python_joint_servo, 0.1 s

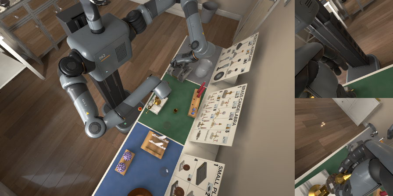R joints 59 33 -61 114 91 -71 -37, 379 101 197, -1 -1 -100, -52 86 -1, 20, tips 17 27 124, 25 63 125, 6 63 125, -13 40 66. L joints 102 94 -106 120 137 -91 -119, 377 302 270, -1 1 -100, 90 43 -1, 45, tips 17 -16 124, 26 -77 125, 6 -78 125, -13 -40 67. Torso joints 685. Base. Camera 626 -285 996, -30 33 -89, 74 67 0
right.servo_j([1.021, 0.573, -1.072, 1.995, 1.584, -1.243, -0.642])
right.gripper.move(0.020)
right.move_thumb(0.017, 0.027, 0.124)
right.move_index(0.025, 0.063, 0.125)
right.move_middle(0.006, 0.063, 0.125)
right.move_ring(-0.013, 0.040, 0.066)
left.servo_j([1.785, 1.638, -1.851, 2.088, 2.388, -1.595, -2.070])
left.gripper.move(0.045)
left.move_thumb(0.017, -0.016, 0.124)
left.move_index(0.026, -0.077, 0.125)
left.move_middle(0.006, -0.078, 0.125)
left.move_ring(-0.013, -0.040, 0.067)
torso.move(0.685)
base.move(0.000, 0.000, 0.000)

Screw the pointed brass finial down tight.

right.servo_j([0.936, 0.666, -1.121, 2.180, 1.216, -1.092, -0.089])
right.gripper.move(0.004)
right.move_thumb(0.018, 0.039, 0.121)
right.move_index(0.024, 0.056, 0.123)
right.move_middle(0.006, 0.057, 0.122)
right.move_ring(-0.013, 0.040, 0.063)
left.servo_j([1.786, 1.638, -1.851, 2.089, 2.388, -1.595, -2.069])
left.gripper.move(0.046)
left.move_index(0.026, -0.078, 0.125)
left.move_ring(-0.013, -0.041, 0.066)
